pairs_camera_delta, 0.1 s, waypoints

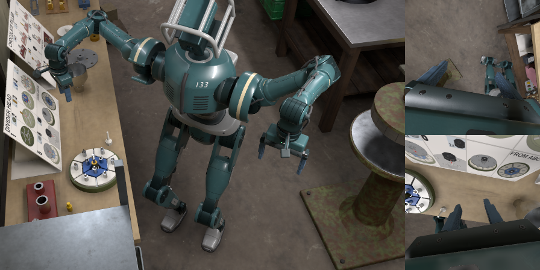R -555 -163 1816, -4 69 73, -60 -60 53, 51. L 229 80 1325, -5 68 73, -89 -36 28, 110. Base. Camera 1426, 4 -68 -73

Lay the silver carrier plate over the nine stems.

R: position x=-14 y=-28 z=+25 rotation rx=+0.4 ry=+1.8 rz=+1.6 | L: position x=+0 y=+0 z=+0 | base forward=+0 left=+0 turn_left=+0.0
